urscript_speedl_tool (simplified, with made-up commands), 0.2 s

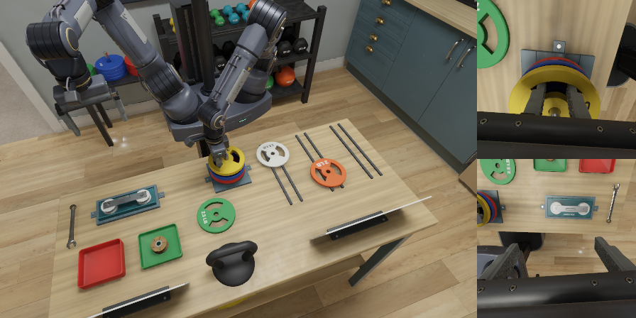R -377 481 527, 0 100 0, -90 0 -43, 110. L -101 779 631, -1 100 0, -32 0 95, 30. Base. Camera 874, -2 77 64, 100 3 0

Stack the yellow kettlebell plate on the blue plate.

right: speedl(in_tool([0.000, 0.000, 0.000, 0.00, 0.00, 0.00]), a=5)
right: rq_move(0)
left: speedl(in_tool([0.000, 0.001, 0.051, -0.03, 0.01, 0.00]), a=5)
left: rq_move(209)
set_base([0.000, 0.000, 0.00])
